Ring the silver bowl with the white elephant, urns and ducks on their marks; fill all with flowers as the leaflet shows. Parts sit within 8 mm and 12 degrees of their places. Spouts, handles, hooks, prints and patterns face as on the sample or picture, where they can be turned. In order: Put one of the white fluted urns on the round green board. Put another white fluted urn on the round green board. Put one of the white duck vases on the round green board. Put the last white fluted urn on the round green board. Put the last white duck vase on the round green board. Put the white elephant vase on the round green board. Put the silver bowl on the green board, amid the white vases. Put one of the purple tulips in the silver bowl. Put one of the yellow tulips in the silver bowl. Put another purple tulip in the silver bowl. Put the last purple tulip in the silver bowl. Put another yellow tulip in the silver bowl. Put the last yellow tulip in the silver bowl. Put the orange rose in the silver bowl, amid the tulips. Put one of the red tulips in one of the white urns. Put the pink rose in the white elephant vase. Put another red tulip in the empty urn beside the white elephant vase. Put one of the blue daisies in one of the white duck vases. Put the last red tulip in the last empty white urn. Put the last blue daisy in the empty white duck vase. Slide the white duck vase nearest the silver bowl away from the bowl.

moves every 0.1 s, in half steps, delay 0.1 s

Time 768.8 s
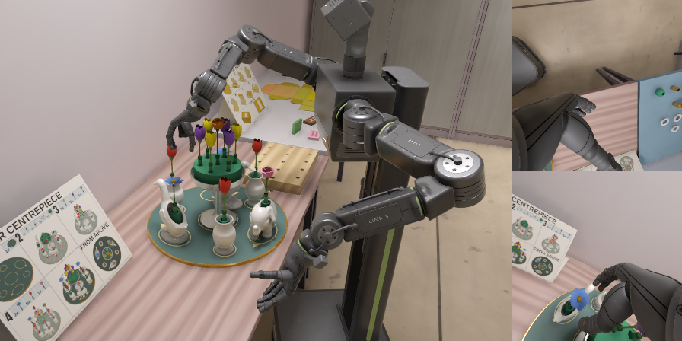C528 R448636547501597478413512548051t513507604i520571605m505571605r492534555l482533550e494581615 L503672437405521477479402495081t513512603i517409604m504408605r489408602l477410584e606609456

R480418610469480528500t500501500i499500500m500499500l500500501
R484444630467480529500i500501500m501500500l500501500
R489466641466480527500t500499500i500501500m500501500l500500501
R501484646466480525500l500499500e551534694
R512498647466480525500l500499500e566554689
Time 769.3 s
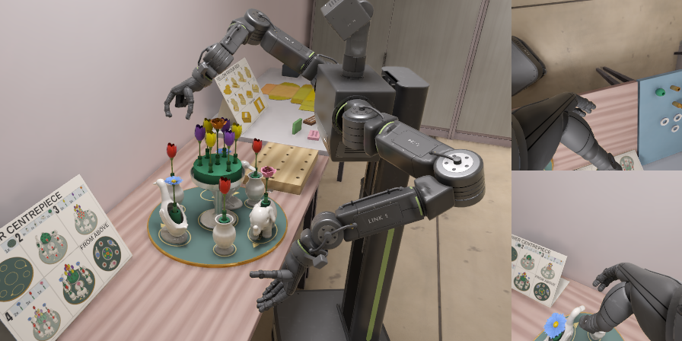C528 R443622570487589456406503534050t513508605i520571605m505571605r492534555l482533550e499574648 L503672437405521477479402496081t513512603i517409604m504408605r489408602l477410584e606609456

R526508647463480523500e583572684
R540518644463480523500e602592676
R555528638463482521500l500501500e617604657
R567536630464482521500
R581544618464482519500
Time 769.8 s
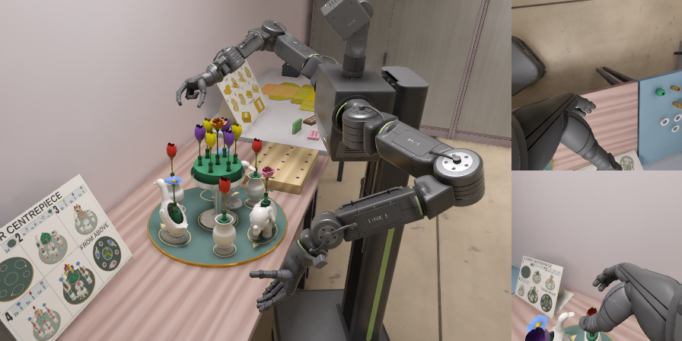C528 R450624598481571433402493521051t513508604i520571605m505571605r492534555l482533550e516589686 L503672437405521477479402496081t513512603i517409604m504408605r489408602l477410584e606609456

R590550609463482517500
R599558596463480517500
R601560583463482515500
R582552559470486513500
R557538539479492508500
